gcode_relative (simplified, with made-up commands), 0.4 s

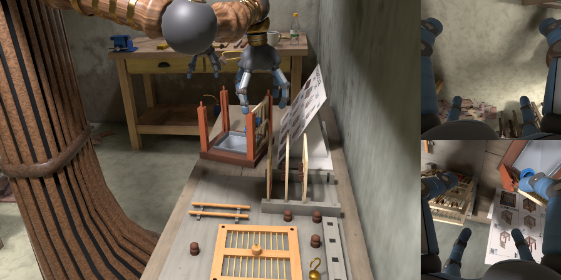R 643 -18 267, 6 -2 -100, 62 79 2, 141, tips 0 -84 179, 74 0 179, 0 77 179, -74 0 179. L 366 939 105, 0 0 -100, 67 -74 0, 195, tips 0 110 179, 110 0 179, 0 -110 179, -110 0 179. Camera 584 -1123 673, -9 89 -44, 100 7 -7

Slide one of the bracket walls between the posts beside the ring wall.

T1 G91 G1 X19.9 Y-48.8 Z-1.3 A0.7 B0.9 C-4.3 S109.0
T1 M100 (thumb) 0.0 12.3 0.0
T1 M100 (index) -14.6 0.0 0.0
T1 M100 (middle) 0.0 -14.5 0.0
T1 M100 (ring) 14.6 0.0 0.0
T2 G91 G1 X0.1 Y-0.1 Z0.0
